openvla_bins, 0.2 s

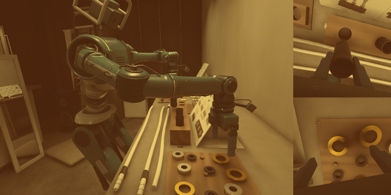R 266 162 598, 7 97 23, 4 23 -97, 110. L 162 -29 1022, 7 97 24, -17 24 -96, 39. Base. Camera 388, -7 -97 -23

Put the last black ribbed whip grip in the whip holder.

128 128 128 128 128 128 255 128 128 127 128 128 128 0 128 128 128
